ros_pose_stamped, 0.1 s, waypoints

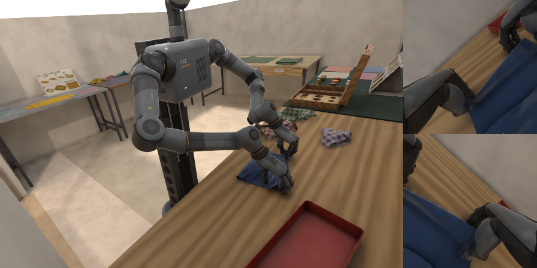R 564 -110 816, 0 1 -100, 100 7 0, 56, tips 16 11 124, 27 83 125, 6 83 124, -16 83 121. L 544 80 827, 5 -1 -100, -99 9 -5, 0, tips 16 -36 124, 24 -50 125, 6 -49 124, -13 -47 121. Base. Camera 749 -716 1379, -58 66 -47, 78 61 -11
right_pose: {position: {x: 0.5643, y: -0.1104, z: 0.8160}, orientation: {x: -0.682, y: -0.732, z: -0.003, w: 0.003}}
right_gripper: {position: 0.0556}
right_thumb: {thumb_x: 0.0157, thumb_y: 0.0106, thumb_z: 0.1236}
right_index: {index_x: 0.0268, index_y: 0.0826, index_z: 0.1247}
right_middle: {middle_x: 0.0056, middle_y: 0.0829, middle_z: 0.1242}
right_ring: {ring_x: -0.0158, ring_y: 0.0832, ring_z: 0.1215}
left_pose: {position: {x: 0.5435, y: 0.0798, z: 0.8266}, orientation: {x: -0.674, y: 0.738, z: -0.023, w: 0.015}}
left_gripper: {position: 0.0000}
left_thumb: {thumb_x: 0.0162, thumb_y: -0.0364, thumb_z: 0.1238}
left_index: {index_x: 0.0237, index_y: -0.0497, index_z: 0.1247}
left_middle: {middle_x: 0.0056, middle_y: -0.0486, middle_z: 0.1242}
left_ring: {ring_x: -0.0126, ring_y: -0.0473, ring_z: 0.1210}
base: {forward: 0.0000, left: 0.0000, turn_left: 0.000}

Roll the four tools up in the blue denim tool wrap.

right_pose: {position: {x: 0.5639, y: -0.1111, z: 0.8126}, orientation: {x: -0.682, y: -0.731, z: -0.003, w: 0.003}}
right_gripper: {position: 0.0552}
right_thumb: {thumb_x: 0.0164, thumb_y: 0.0105, thumb_z: 0.1238}
right_index: {index_x: 0.0265, index_y: 0.0828, index_z: 0.1247}
right_middle: {middle_x: 0.0056, middle_y: 0.0830, middle_z: 0.1242}
right_ring: {ring_x: -0.0159, ring_y: 0.0834, ring_z: 0.1215}
left_pose: {position: {x: 0.5440, y: 0.0796, z: 0.8266}, orientation: {x: -0.673, y: 0.739, z: -0.025, w: 0.017}}
left_thumb: {thumb_x: 0.0202, thumb_y: -0.0644, thumb_z: 0.1114}
left_index: {index_x: 0.0227, index_y: -0.0334, index_z: 0.1176}
left_middle: {middle_x: 0.0056, middle_y: -0.0418, middle_z: 0.1206}
left_ring: {ring_x: -0.0131, ring_y: -0.0480, ring_z: 0.1210}
